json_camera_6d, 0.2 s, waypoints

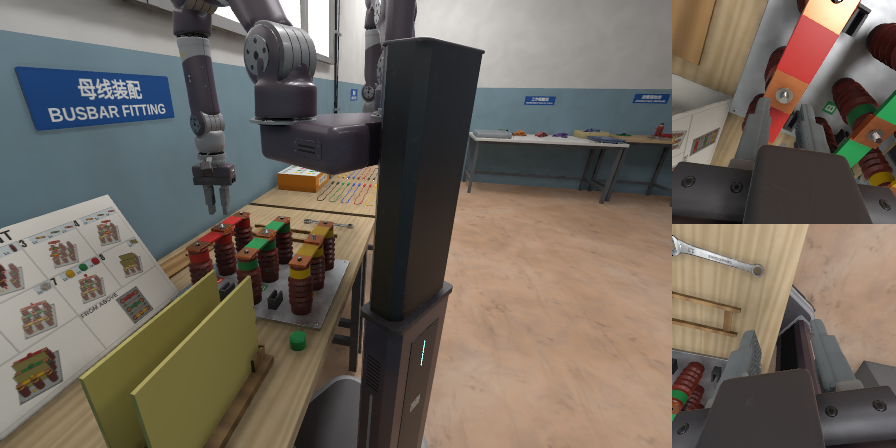R 120 -241 1144, -2 92 39, 98 -5 18, 50. L -318 -40 849, -2 92 38, 100 1 2, 27. Base. Camera 1351, 1 -92 -39
{"right": {"position": [0.120, -0.241, 1.144], "rotation": [-0.181, -0.383, 0.906, 0.983, -0.049, 0.176], "gripper": 0.050}, "left": {"position": [-0.318, -0.040, 0.849], "rotation": [-0.010, -0.384, 0.923, 1.000, 0.011, 0.015], "gripper": 0.027}, "base": [0.000, 0.000, 0.000]}

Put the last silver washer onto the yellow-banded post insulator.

{"right": {"position": [0.121, -0.241, 1.144], "rotation": [-0.181, -0.384, 0.905, 0.983, -0.048, 0.176], "gripper": 0.050}, "left": {"position": [-0.317, -0.040, 0.849], "rotation": [-0.010, -0.385, 0.923, 1.000, 0.011, 0.016], "gripper": 0.027}, "base": [0.000, 0.000, 0.000]}
